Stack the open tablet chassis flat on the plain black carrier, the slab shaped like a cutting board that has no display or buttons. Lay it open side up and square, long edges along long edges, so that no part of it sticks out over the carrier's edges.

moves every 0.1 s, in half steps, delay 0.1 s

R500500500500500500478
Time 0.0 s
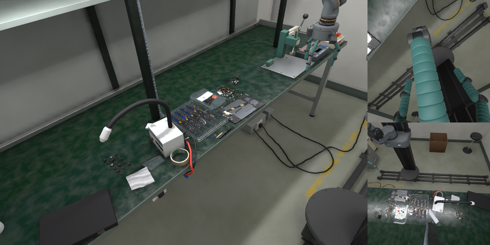C540 R648649517500600500575500566128e662532479

R487506502
R467518503500502500500
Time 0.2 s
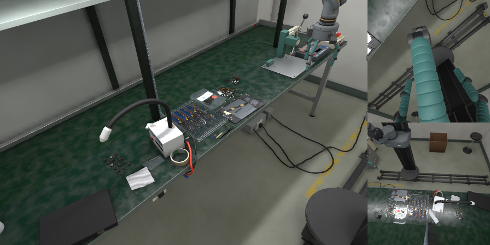C540 R647649517500600500575500566126e662532479

R441530505
R422538509500502500500
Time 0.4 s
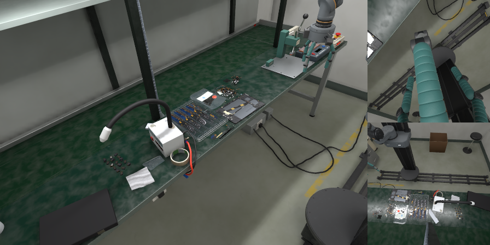C540 R643652517500600500575500566111e659533481

R412544509
R410546508500502500500
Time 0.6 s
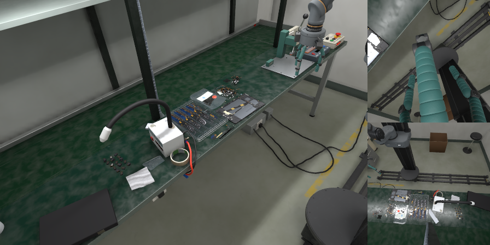C540 R633656519500600500576500565106e653536484

R410544508501502502500
R412544509501502502500
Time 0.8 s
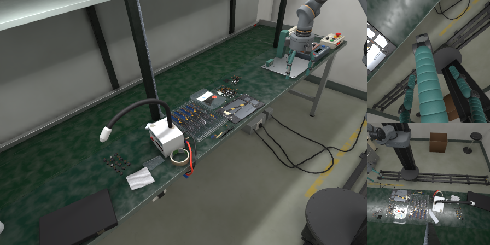C540 R624661519501600499576500565106e644541487

R410544511501502502500
R410544511501502502500
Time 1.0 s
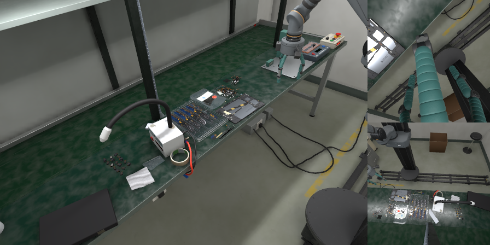C540 R614666520501600499577500564106e637546489

R412546509
R413550508502502503500
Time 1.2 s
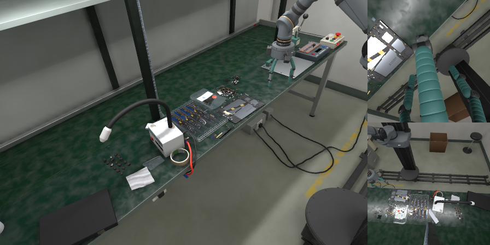C540 R604671522501600499577500563106e630552491

R419556509
R426566509501502502500
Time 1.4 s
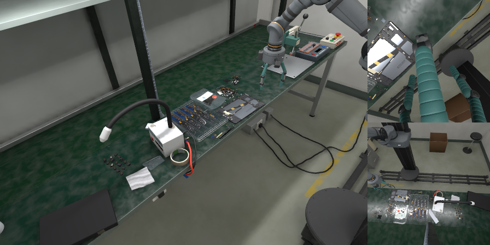C540 R595677522500600499578500563106e623559492

R443570508501504502500
R462568506
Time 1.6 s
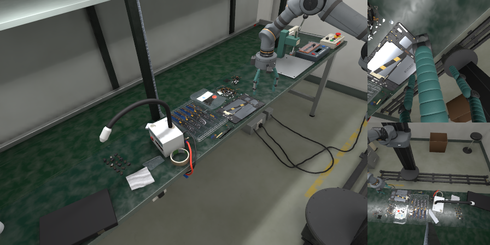C540 R587685523501600499578500562106e617568493

R481556505
R491544502
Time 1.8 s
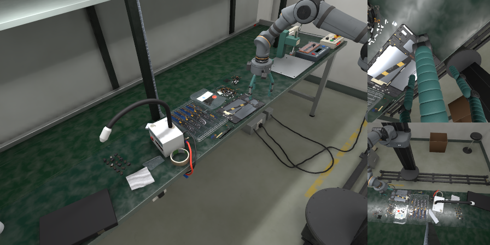C540 R584692523501600499579500561106e613576493

R497526502
R498510501
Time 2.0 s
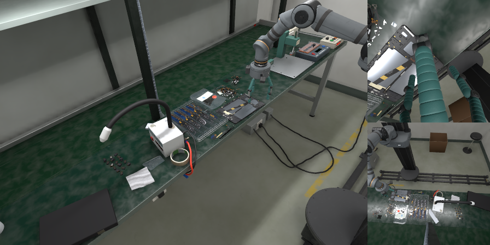C540 R583696523500600499579500561106e612580494

hold
R501500502
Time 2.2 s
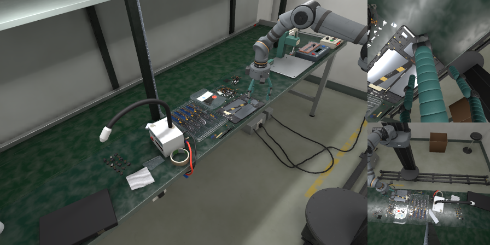C540 R583697524500600500579500561106e612581494

hold
R500504503
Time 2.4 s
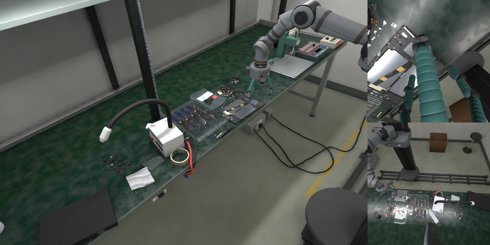C540 R583697524500600500579500561106e612581494

R500510503
R500514503
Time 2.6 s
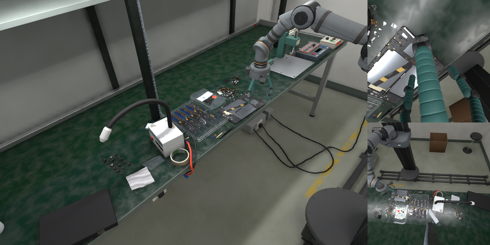C540 R583697524500600500579500561106e612581494

R501516502
R501514502
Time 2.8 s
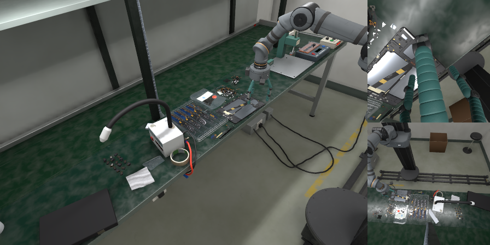C540 R583699524500600500579500561106e611583495

R500510500
R500506500
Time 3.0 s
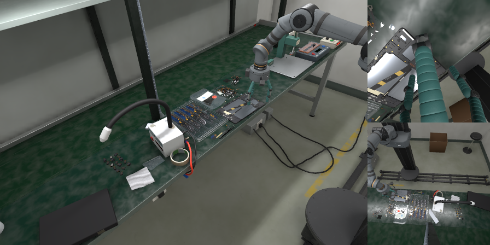C540 R583701524500600500579500561106e611584495

R500506500
hold
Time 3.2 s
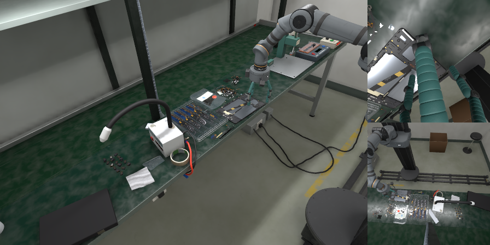C540 R583701524500600500579500561106e611585495

hold
R500500500502500499466
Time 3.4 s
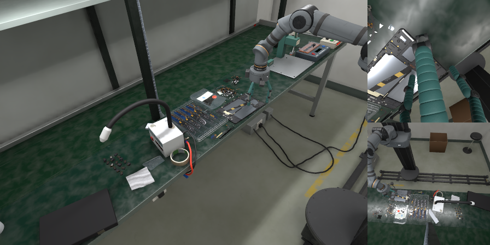C540 R583702524500600500579500561106e611585495

hold
hold
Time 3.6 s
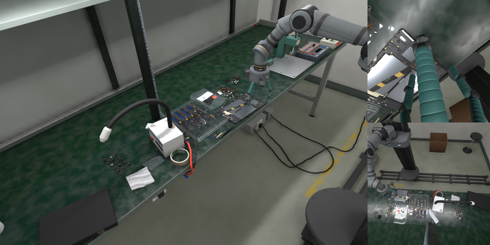C540 R583702524500600500579500561103e611585495

hold
hold
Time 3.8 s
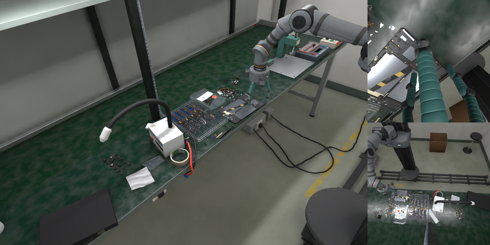C540 R583701524500600500579500561089e611585495

hold
hold
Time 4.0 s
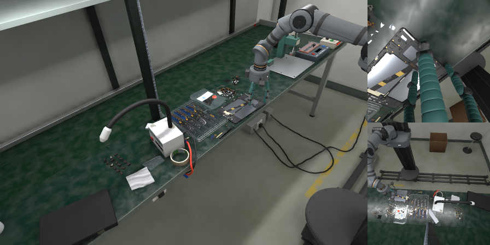C540 R583701524500600500579500561083e611585495

hold
hold
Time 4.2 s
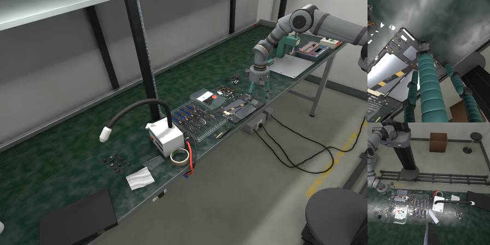C540 R583701524500600500579500561083e611585495

hold
R503492500
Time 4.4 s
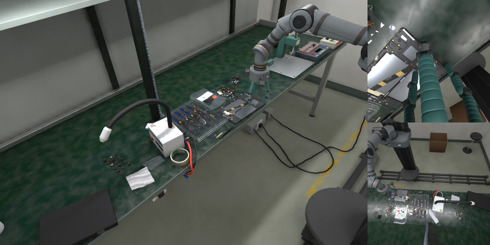C540 R583701524500600500579500561082e611585495

R503478500
R499452498
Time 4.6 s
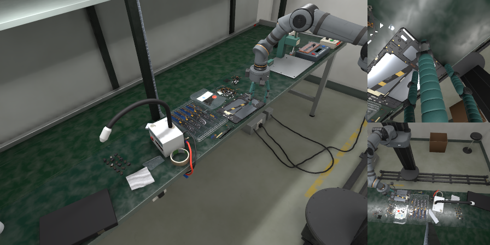C540 R583700524501600501579499561082e611584495

R498430494498498501500
R498410484500496503500
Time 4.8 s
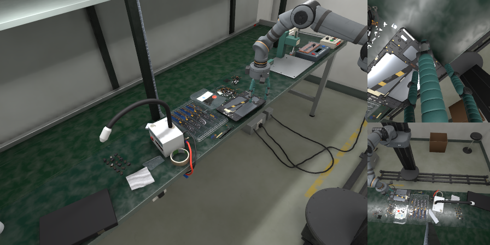C540 R583694524501600501579499562082e611580494

R499400468498496501500
R496406445498496501500
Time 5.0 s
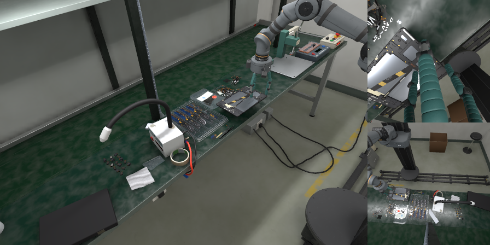C540 R583684522500600501578499563082e613572491

R497418430497496500500
R496438432497494500500
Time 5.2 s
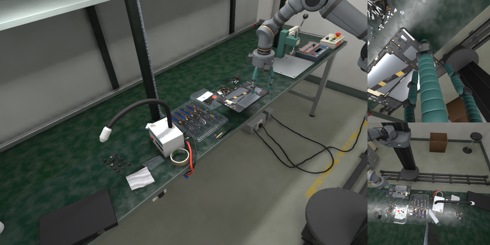C540 R583674515500600501577499564082e614562486

R497456447
R498478471497498500500
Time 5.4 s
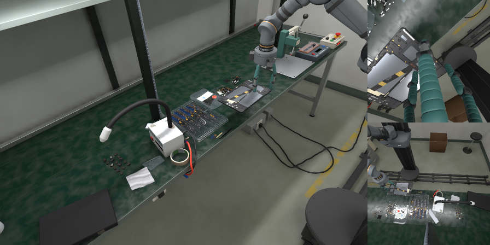C540 R582668508500600501575499566082e615555481

hold
hold
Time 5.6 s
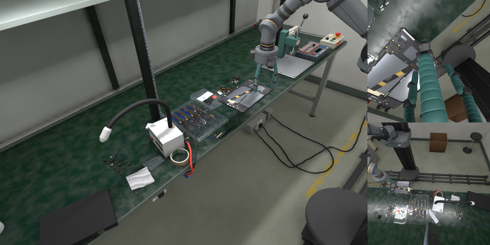C540 R582666506501600501575499566082e615553478

hold
R502498499500500503500
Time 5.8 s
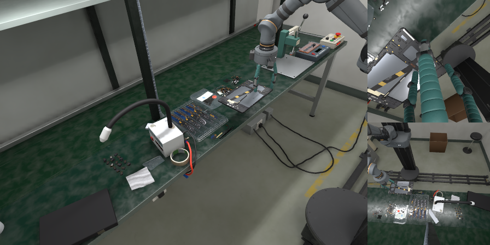C540 R582666506501600500575499567082e615553478

B500503500
B500508500
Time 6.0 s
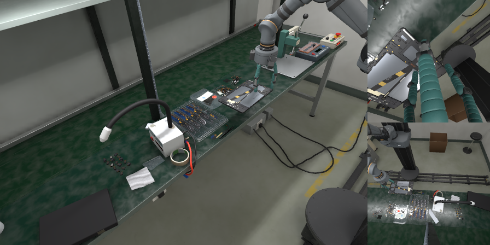C540 R582666506501600501575499567082e615553478

R497498500 B500514500
B500520500
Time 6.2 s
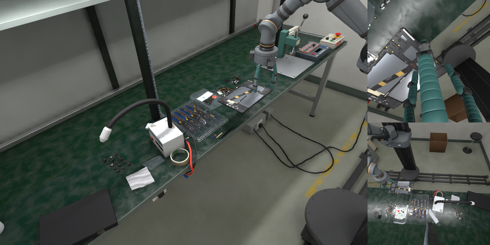C540 R581666505500600500575499567082e614553477

B500526500
B500532500
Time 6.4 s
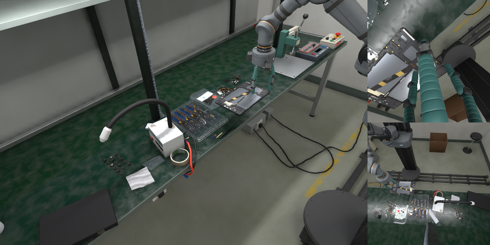C540 R577666502501600500575499567082e611553474

B500537500
B500541500
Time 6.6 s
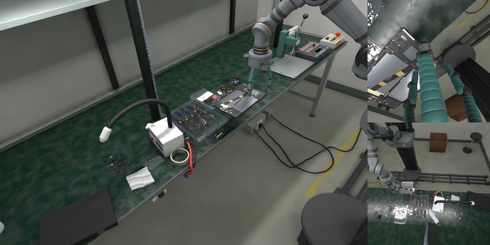C540 R572666497500600501575499567082e606553470

B500546500
B500550499
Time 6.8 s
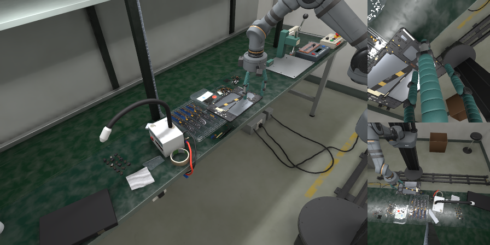C540 R564666490501600501575499567082e599553464

B500555499
B500558500
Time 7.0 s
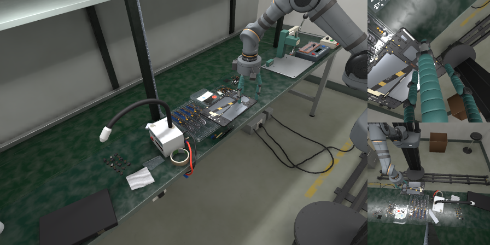C540 R556666483501600501575499566082e591553456

B500562500
B500564500
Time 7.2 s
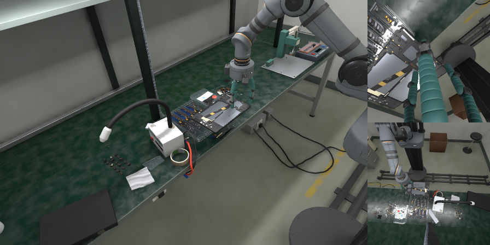C540 R546666474501600501575499566082e582553448

B500567500
B499569500
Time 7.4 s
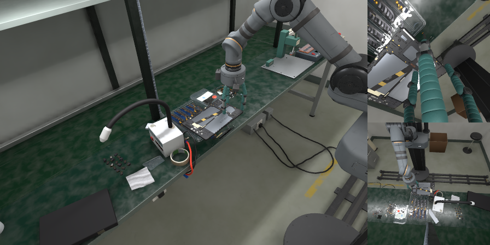C540 R535666464501600501575499566082e571553438

B499571499
B500572499
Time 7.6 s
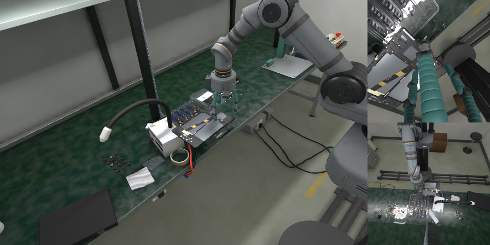C540 R524666454501600501575499566082e560553428

B500573500
B500573500
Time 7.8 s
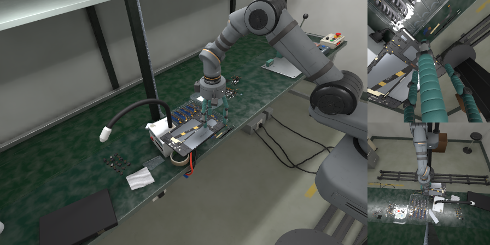C540 R512666443501600501575499566082e548553418

B500572500
R500498500498500504500 B500571500
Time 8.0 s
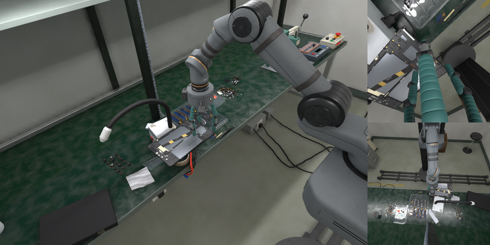C540 R500666433501600501575499566082e536553407

B500570500
B499569499
